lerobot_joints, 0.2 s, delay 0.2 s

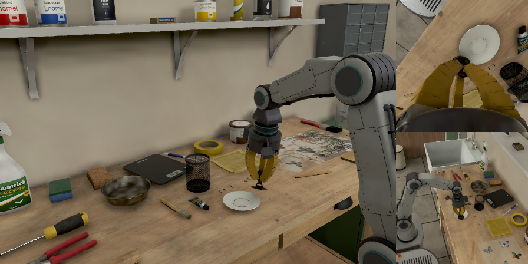R joints 7 14 101 59 20, 452 -45 79, 11 -1 -99, 45 89 4, 6. Torso joints 363. Camera -130 576 505, 78 -54 -32, -58 -81 -3
{"j1.pos": 6.6, "j2.pos": 13.6, "j3.pos": 101.1, "j4.pos": 58.8, "j5.pos": 20.3, "grip.pos": 6, "t1.pos": 363.4}

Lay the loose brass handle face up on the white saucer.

{"j1.pos": 4.7, "j2.pos": 15.1, "j3.pos": 98.8, "j4.pos": 60.6, "j5.pos": 9.0, "grip.pos": 1, "t1.pos": 363.4}
